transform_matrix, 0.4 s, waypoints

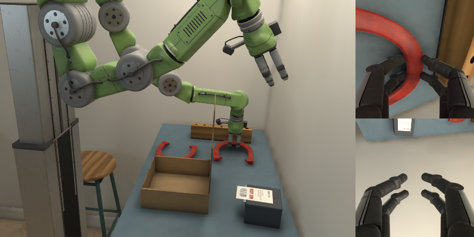R 630 -169 488, 50 29 -82, -8 95 29, 25, tips 18 -21 146, 18 21 147, -18 21 147, -18 -21 147. L 578 409 32, 1 36 -93, 3 93 36, 23, tips 19 18 145, 18 -21 146, -18 -21 146, -18 18 145. Base. Camera 481 -1043 670, -11 93 -35, 99 13 3
right matrix: -0.865 -0.078 0.496 0.630 0.079 0.954 0.288 -0.169 -0.496 0.288 -0.819 0.488; gripper: 0.025; thumb: 0.018 -0.021 0.146; index: 0.018 0.021 0.147; middle: -0.018 0.021 0.147; ring: -0.018 -0.021 0.147
left matrix: -0.999 0.034 0.012 0.578 0.036 0.934 0.356 0.409 0.000 0.356 -0.934 0.032; gripper: 0.023; thumb: 0.019 0.018 0.145; index: 0.018 -0.021 0.146; middle: -0.018 -0.021 0.146; ring: -0.018 0.018 0.145
base: 0.000 0.000 0.000

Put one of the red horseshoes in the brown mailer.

right matrix: -0.864 -0.079 0.497 0.629 0.079 0.954 0.289 -0.170 -0.497 0.289 -0.818 0.488
left matrix: -0.999 0.034 0.011 0.577 0.036 0.943 0.332 0.406 0.001 0.332 -0.943 0.039; gripper: 0.008; thumb: 0.019 -0.008 0.132; index: 0.018 0.020 0.122; middle: -0.018 0.020 0.121; ring: -0.018 -0.018 0.126
